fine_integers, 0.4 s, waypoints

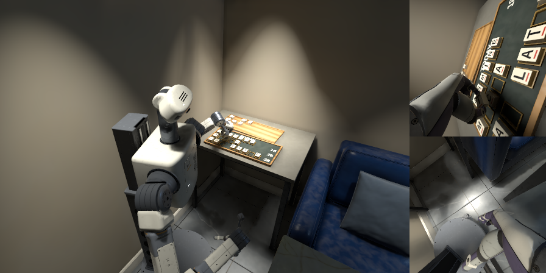R 285 -30 623, -74 26 -62, 68 25 -69, 96, tips 15 -12 123, 21 106 124, 4 106 125, -13 107 122, -28 104 102. L 174 642 826, -26 32 -91, -73 -68 -3, 18, tips 15 -24 124, 15 -70 125, 6 -45 63, -10 -43 56, -22 -41 51. Base. Camera 371 -681 1672, -21 81 -54, 97 24 -2
28535,-3016,62260,-14958,-17123,4012,9600,1494,-1203,12306,2112,10565,12424,395,10633,12532,-1255,10669,12163,-2815,10436,10223,17411,64236,82636,-26579,11448,5517,1823,1474,-2388,12400,1482,-6966,12515,632,-4456,6286,-1009,-4307,5596,-2182,-4127,5100,0,0,0

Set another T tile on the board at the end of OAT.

28546,-3017,62231,-14954,-17121,4003,9600,1492,-1200,12307,2113,10562,12425,393,10631,12533,-1256,10666,12164,-2816,10434,10224,16219,59366,81749,-28611,7175,5996,282,1549,-3740,12113,1660,-5623,12213,632,-4458,6278,-1021,-4335,5575,-2113,-4044,5164,6,-2,-1
